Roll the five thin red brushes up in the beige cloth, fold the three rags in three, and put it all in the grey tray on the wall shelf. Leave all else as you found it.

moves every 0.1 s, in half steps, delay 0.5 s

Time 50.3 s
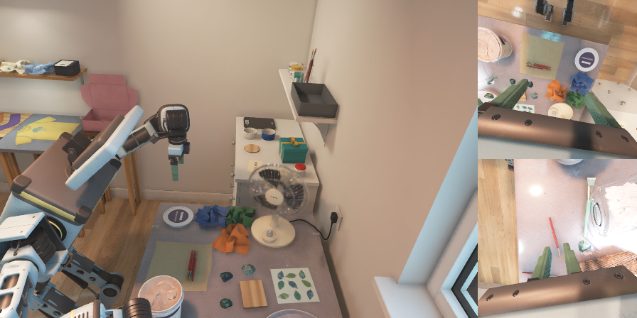C530 R449745377500600500593500537024e374694360 L452678528500600499502501600110e427659591

R500544492
hold
R502500500
hold
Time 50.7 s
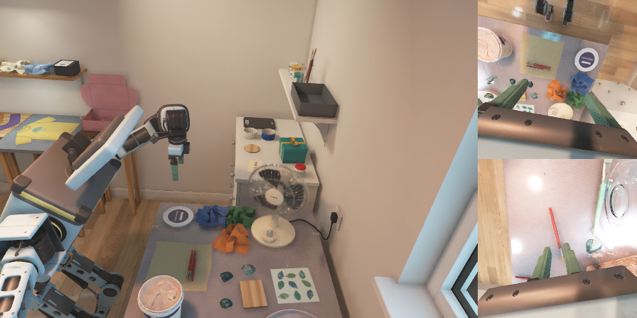C530 R449760372499600500593501537024e374697360 L452678528500600499502501600110e427659591

hold
hold
R500514502
R501526502
R502532500
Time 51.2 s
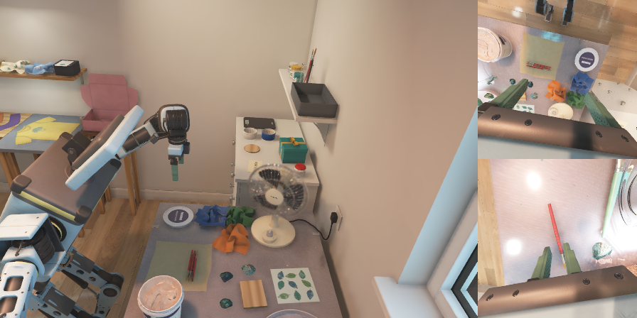C530 R449766371500600500593500537024e374697360 L452678528500600499502501600110e427659591

R502532500
R500532502
R500526500
R500516500
hold
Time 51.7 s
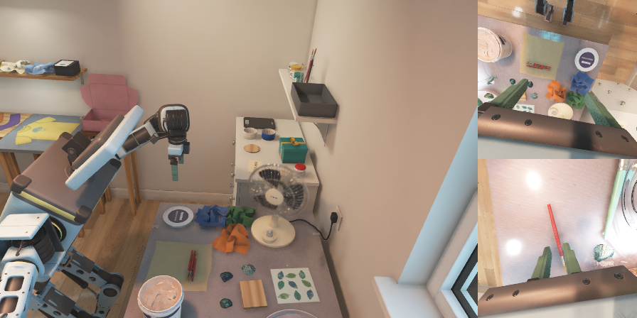C530 R449770371500600500593500537024e375698361 L452678528500600499502501600110e427659592

hold
hold
R500500500500498500496
hold
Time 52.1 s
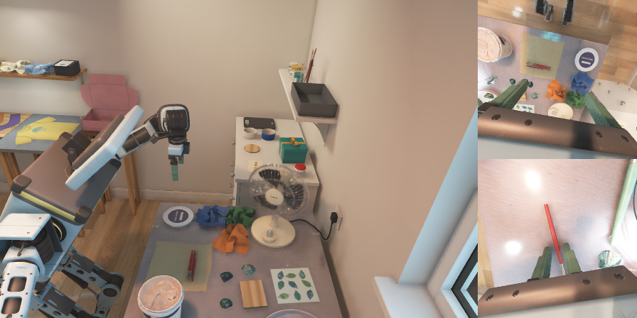C530 R449776371500600500593500537024e376699361 L452678528500600499502501600110e427659592

R500500500500500500496
R500500500500500500496
hold
R500500500500500500496
hold
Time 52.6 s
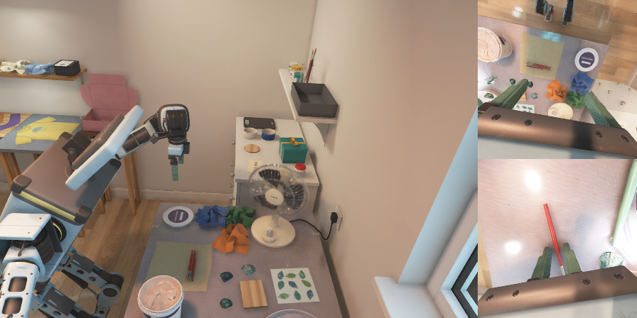C530 R449776372500600500593500537020e376699361 L452678528500600499502501600110e427659592

R500500500500500500497
hold
R500500500500500500497
hold
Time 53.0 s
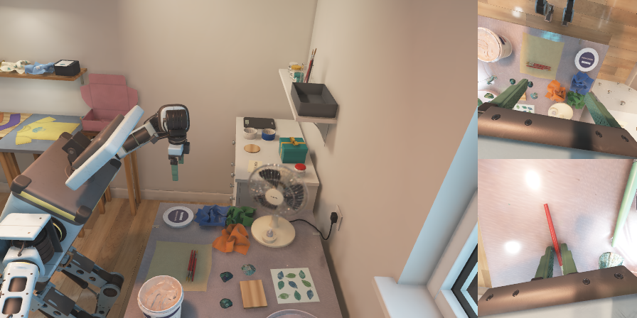C530 R449776372500600500593500537012e376699361 L452678528500600499502501600110e427659592

hold
hold
hold
R498484500
R499466498
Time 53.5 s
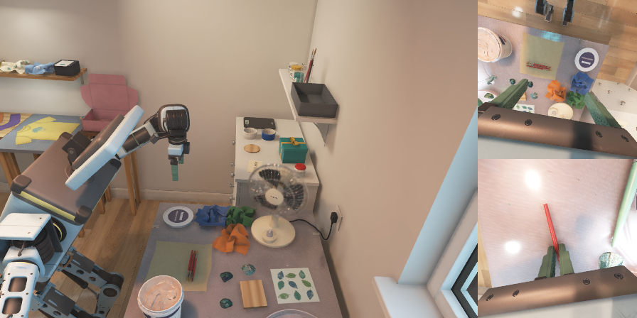C530 R449776372500600500593500537009e376699361 L452678528500600499502501600110e427659592

R500454500
R499448504500502500500
R500440508500504500500
R501432513500508500500
R500426516500508500500
R500422518500508500500
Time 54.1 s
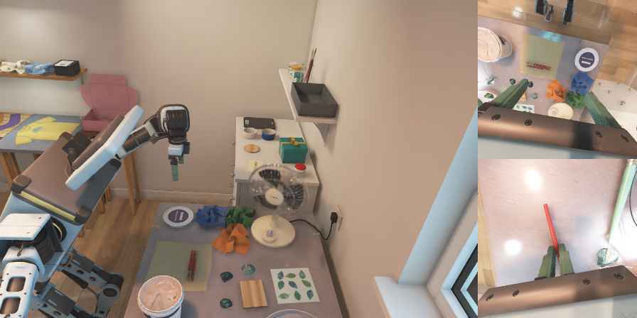C530 R449770371500600500593500537009e375698360 L452678528500600499502501600110e427659591

R502426527500508500500e506478501 Le500500498
R504436540500510500500
R508452560500510500500
R509468580502510500500
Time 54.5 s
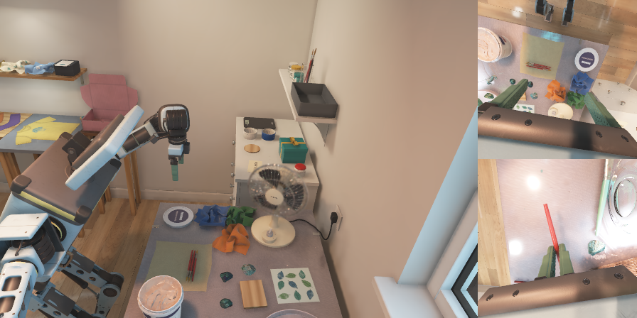C530 R449756374500600500594500533009e373696360 L452678528500600499502501600110e427659592

R509480595502512500500
R509488605500512500500
R510492610500510502500e558480525
R512492610500510500500e561474529
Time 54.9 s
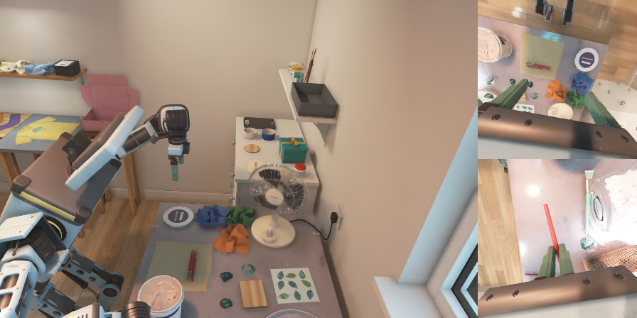C530 R450742382501600500596500527009e376692361 L452678528500600499502501600110e427659591

R512490608502512500500e562474534
R510492608502512500500
R510494610500512500500
R512496610500510500500
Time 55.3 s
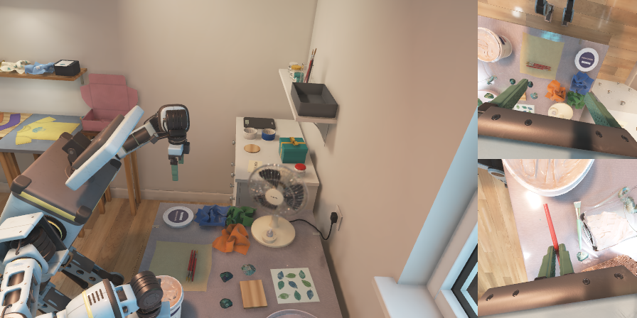C530 R451739404500600500598500519009e386689365 L452678528500600500502500600110e427659591

R512500608502508499500e563482553
R511504606502508499500e563482561
R511508604500508500500e564486567
R513510604500508500500e562490573
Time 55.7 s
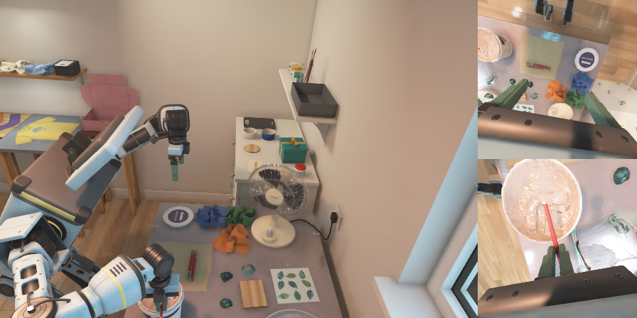C530 R454737427500600499600500510009e400684373 L452678528500600500502500600110e427659591

R513512604502506500500
R511512604502506500500
R510516599500506498500
R510522593500506498500
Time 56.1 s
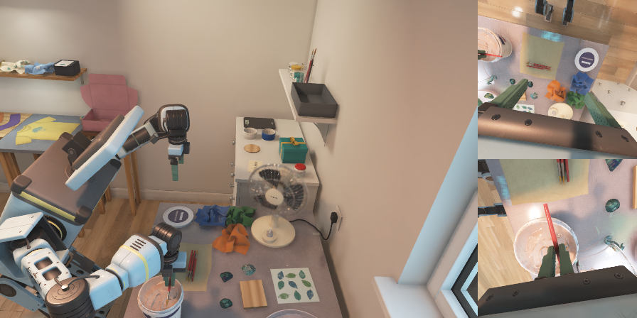C530 R456738450500600499600500504009e414680386 L452678528500600500502500600110e427659591

R510534583e536512573
R510542575e529512567
R509552564e526524562
R506556557
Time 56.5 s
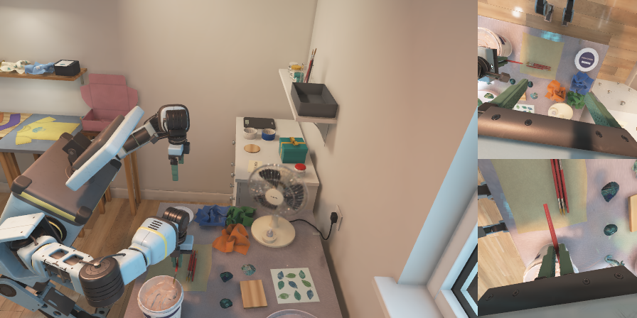C530 R459741473500600500600500499009e426680403 L452678528500600500502500600110e427660591

R506558551
R505554545
R505554530
R503552519
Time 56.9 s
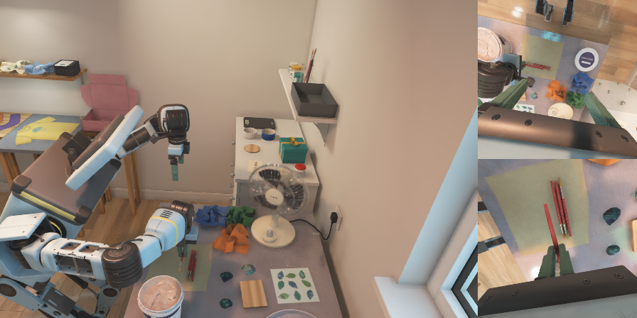C530 R461749489500600500600500497009e432684418 L452678528500600499502501600110e427659591

R502550509
R500546502
R500540498
R500530500
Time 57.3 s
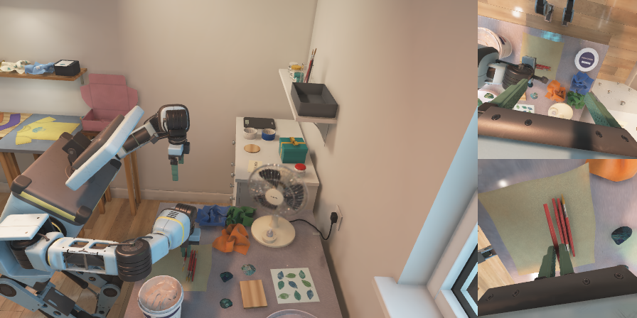C530 R462761498500600500600500497009e436691428 L452678528500600499502501600110e427659591

R498518500
hold
hold
hold
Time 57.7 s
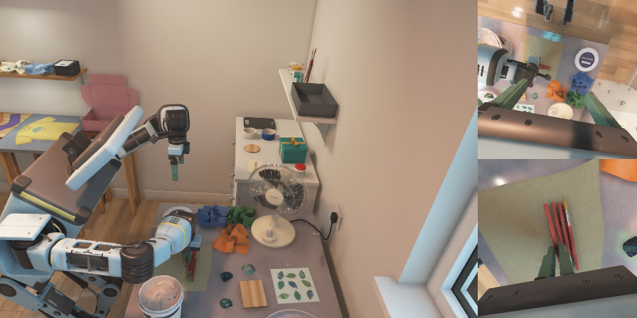C530 R462771499500600500600500497009e436697430 L452678528500600499502501600110e427659591

R502500500500500500509
hold
R500498500
hold
hold
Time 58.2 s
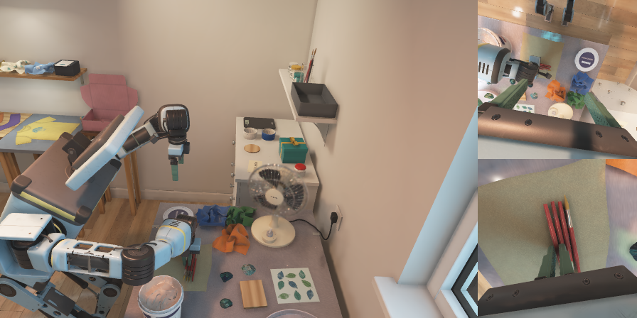C530 R462774499500600500600500497009e436698430 L452678528500600499502501600110e427659591

hold
hold
R500484500
R500468500
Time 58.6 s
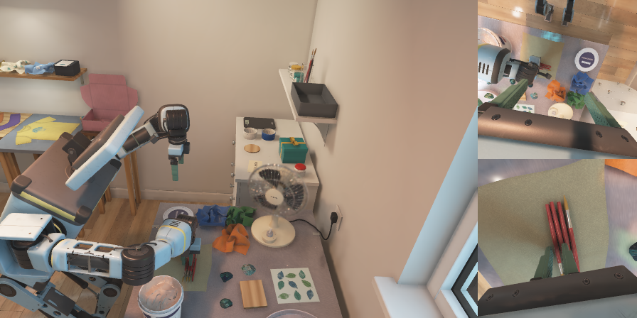C530 R462773499500600500600500497018e436698430 L452678528500600499502501600110e427659591

R500458500
R500462500e499472498
R500476500
hold
hold
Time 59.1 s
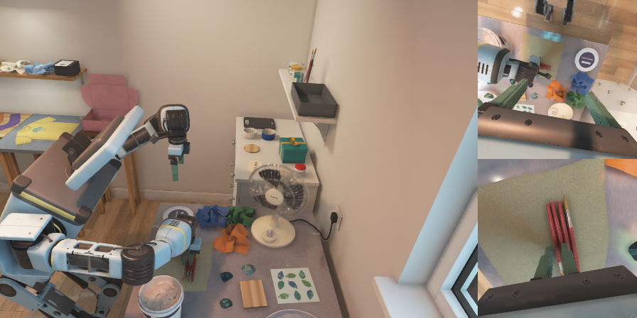C530 R462771499500600500600500497018e436696429 L452678528500600499502501600110e427659591

hold
R498468485500506500504
R496436468500512500500
R496420460500514500500
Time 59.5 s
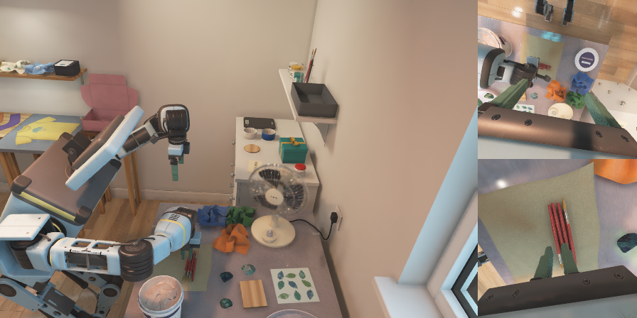C530 R462765499500600500600500497018e436693429 L452678528500600499502501600110e427660591

R494424459500512500500
R493430453500512500500
R491440444500514502500
R489456429500520502500
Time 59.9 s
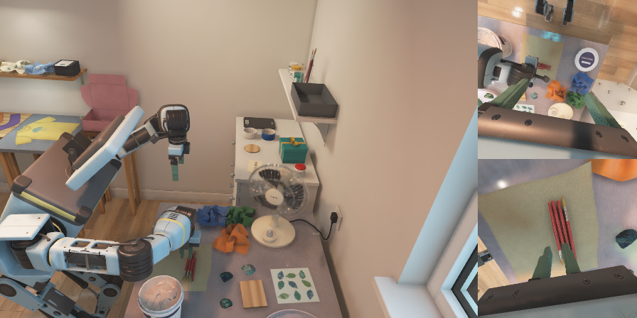C530 R462758496500600500600500493022e435689425 L452678528500600499502501600110e427659591

R486470414500528500500e464478427
R485482402500532500500e455482417
R483490395500532502500
R481494392500532502500
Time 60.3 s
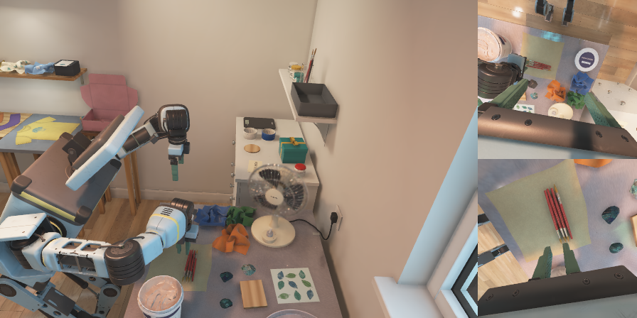C530 R460743486500600500599500483022e431681415 L452678528500600499502501600110e427660591

R482494390498532500500
R482492390498532500500
R482492390500530502500e429504429
R484496391500530502500
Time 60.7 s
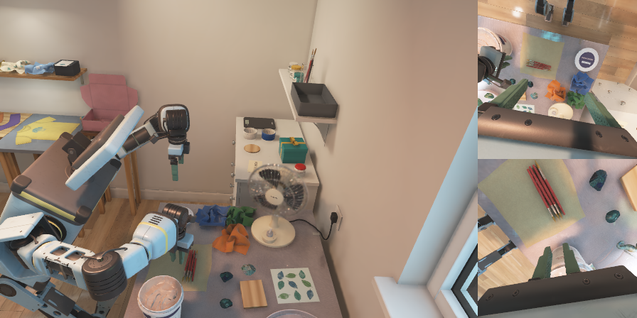C530 R457738466500600501593500462022e421678397 L452678528500600499502501600110e427659591

R483498393500532500500
R483500393498530500500
R485502393498526501500
R485506393500526502500
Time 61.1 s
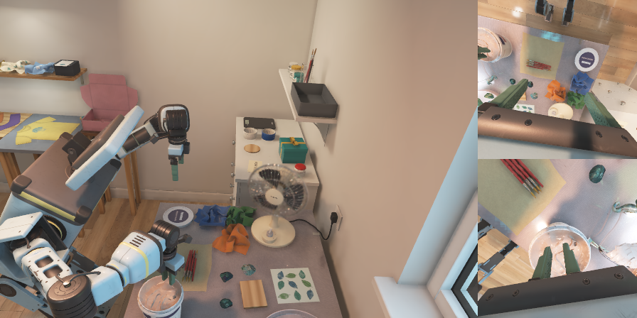C530 R453737442500600500581500442022e407680380 L452678528500600499502501600110e427659591

R485508393500526500500
R485508393498526500500e433518471
R486508391498526500500
R487510394498526500500
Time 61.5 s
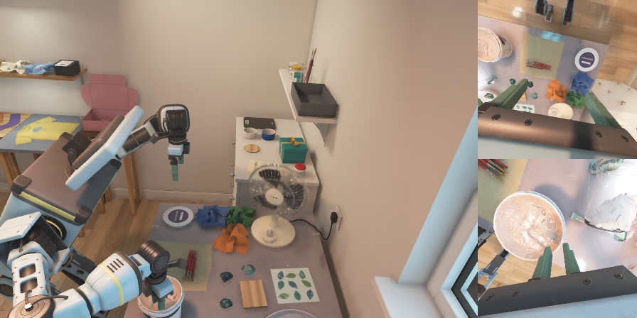C530 R449737419500600500567500425022e391684368 L452678528500600499502501600110e427659591

R485510393500526502500
R486508391500526502500
R485508393498526500500
R485510393498526500500
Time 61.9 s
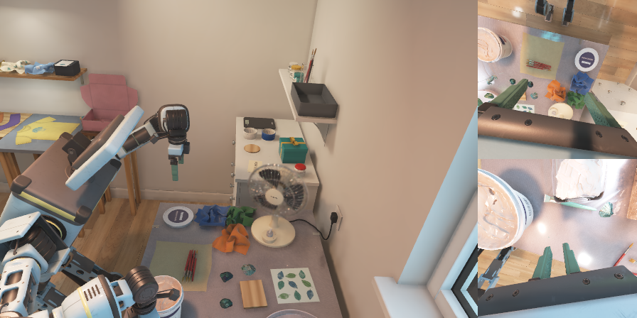C530 R446738396500600500551500414022e377689362 L452678528500600499502501600110e427659591

R485508393498526500500
R485508393498526500500
R485510395498526500500
R488516400498526500500
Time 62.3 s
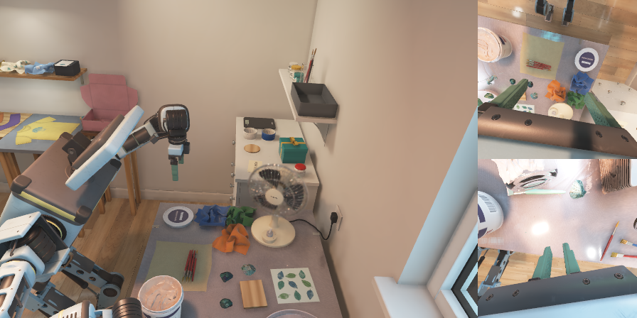C530 R443741373500600501533501406022e368694359 L452678528500600499502501600110e427659591

R489522411498524500500
R490536432500516500500
R494550449500508500500
R495560462498504500500
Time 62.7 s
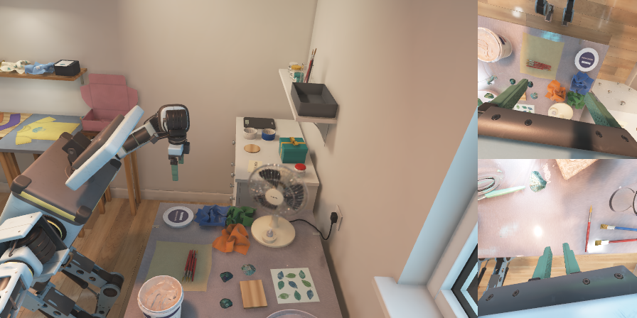C530 R440743350500600500514500401022e364696358 L452678528500600499502501600110e427659591

R495566470498504500500
R496568474498504500500
R498564477500504500500e516502502
R499540485e512498501
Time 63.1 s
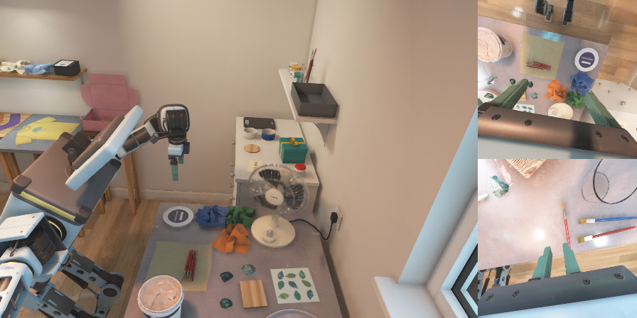C530 R438750334500600501501501400022e365696358 L452678528500600499502501600110e427659591

R499514496e504498499
hold
hold
R500512502
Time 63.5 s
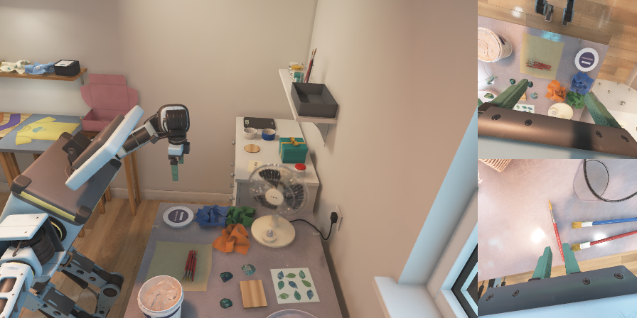C530 R437764329500600500498500400022e368698359 L452678528500600499502501600110e427659592

R501528506
R500534508
R501532506
R501530504
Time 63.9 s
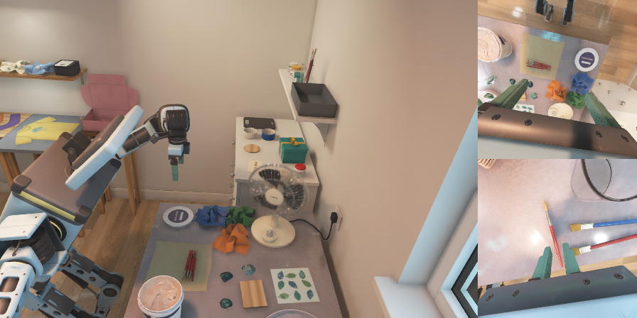C530 R437766328500600500498500400022e368698359 L452678528500600499502501600110e427659592

R500526502
R500516500
hold
hold
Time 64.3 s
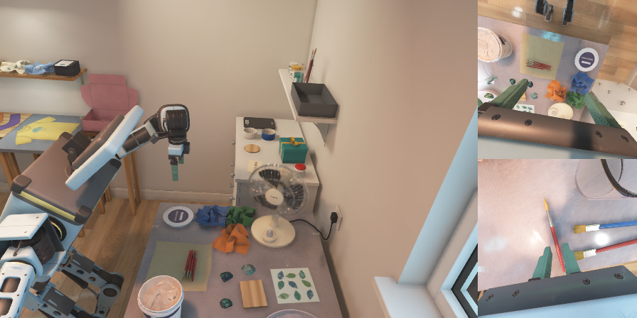C530 R437772329500600500498500400022e369699359 L452678528500600499502501600110e427659592

hold
R500500500500500500496
hold
R500500500500500500496
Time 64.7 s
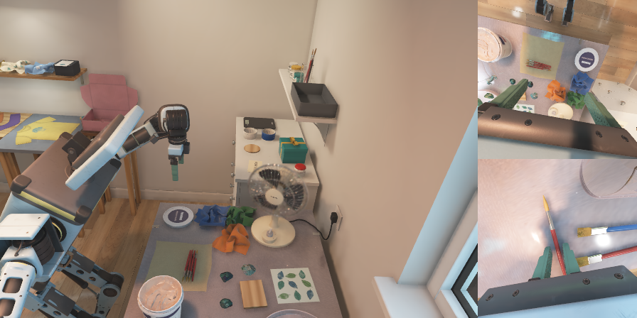C530 R438776329500600500498500400022e370699359 L452678528500600499502501600110e427659592

hold
R500500500500500500496
hold
R500500500500500500497
hold
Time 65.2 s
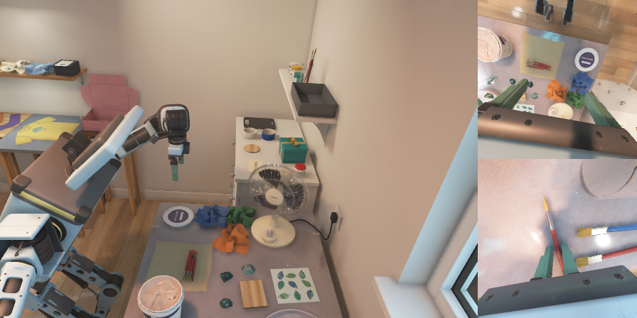C530 R438776329500600500498500400014e370699359 L452678528500600499502501600110e427659592

hold
hold
hold
hold
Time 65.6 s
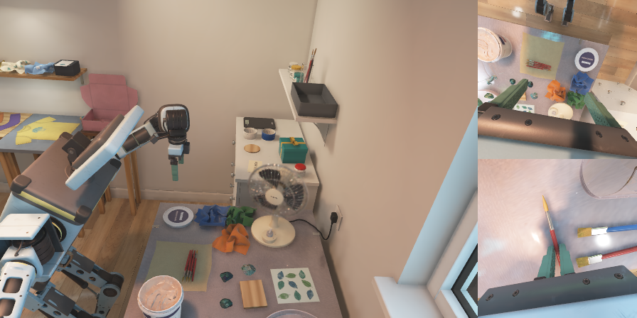C530 R438776329500600500498500400010e370699359 L452678528500600499502501600110e427659592

R499482498
R499464494
R501454496
R503452503
R503446511500492500500
R504438517500486500500
R505432522500482500500
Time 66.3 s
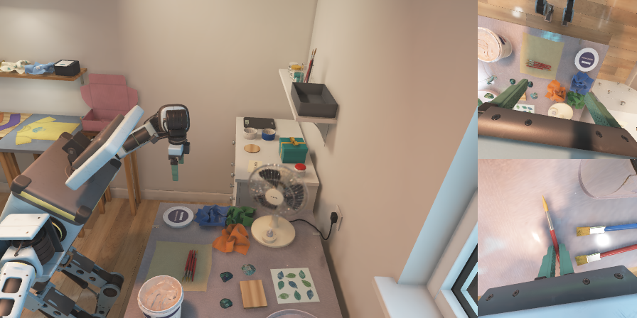C530 R437772329500600500498500400009e369699359 L452678528500600499502501600110e427659592

R505430528500482502500
R507434537500482502500
R509442548500482500500
R510458560500478500500
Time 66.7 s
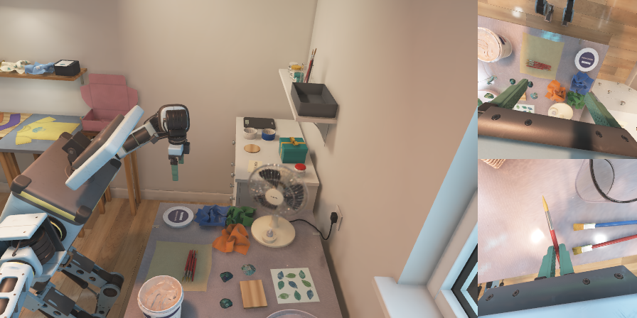C530 R438761331500600500503500400009e366697359 L452678528500600499502501600110e427659592

R510472575502472500500
R511482589502470500500
R513488598502470500500
R512492600502470500500
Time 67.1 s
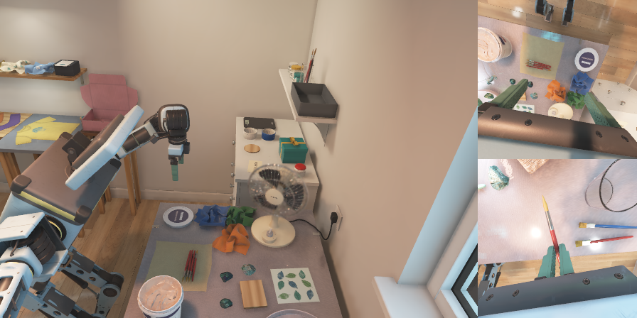C530 R439747339500600500517500401009e365696358 L452678528500600499502501600110e427659592

R515494598502470500500e518486502 Le500502500
R512494600500470500500
R514490600500470500500
R512494600502470500500
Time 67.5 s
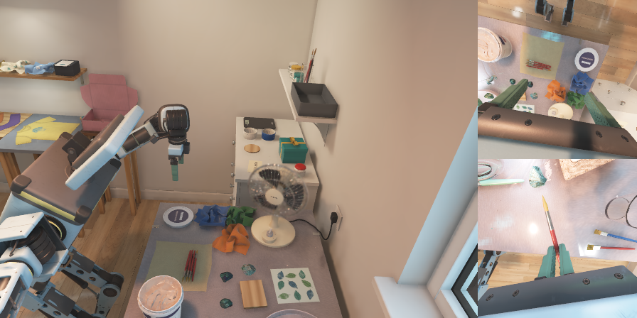C530 R441742357500600500537500407009e365695358 L452678528500600499502501600110e427659591

R513494598502470500500
R513492598502470500500
R512492600502470500500e551472519
R512492600500470500500
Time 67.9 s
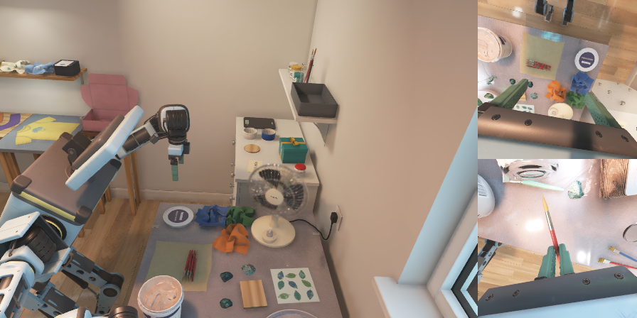C530 R444740378500600499557499418009e370693359 L452678528500600499502501600110e427659591

R512492600500470500500
R512494600502470500500
R515492598502472500500
R514494600502470500500
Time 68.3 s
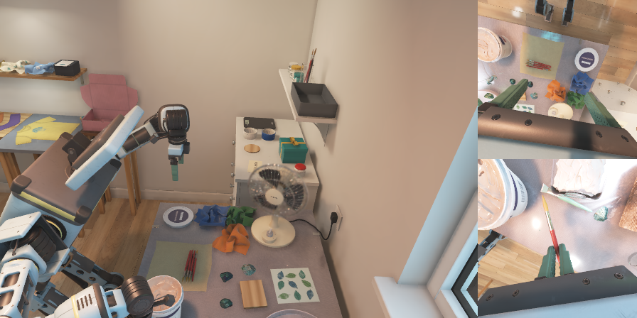C530 R447739399500600500574500433009e379689362 L452678528500600500502500600110e427659591

R512496600502470499500e565474547
R512500602500474498500
R513504604500476500500
R514510609502476500500
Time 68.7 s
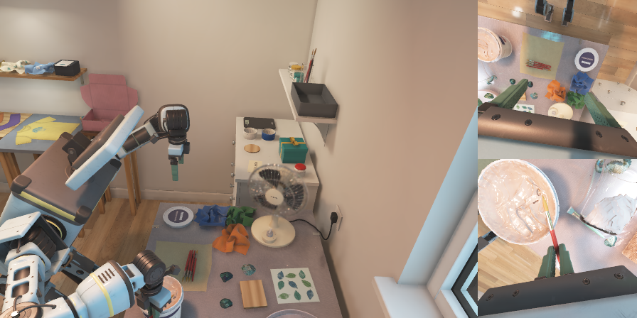C530 R449737421500600500587500451009e393684369 L452678528500600500502500600110e427659591

R514512609502476500500
R515512607500478500500e565492580
R515512607500478500500e558490582
R514514602500476498500e553498585
